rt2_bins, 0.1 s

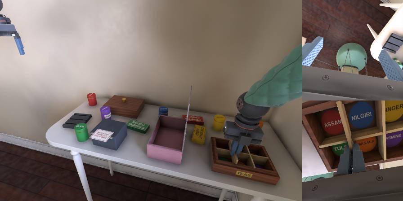R 389 -845 63, 0 0 -100, -28 -96 0, 4. L 750 157 351, 0 0 -100, 0 -100 0, 110. Base. Camera -23 -516 505, 88 -2 -47, -1 -100 1

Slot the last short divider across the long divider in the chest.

0 128 128 123 128 128 128 255 128 128 128 128 128 128 0 128 128 128
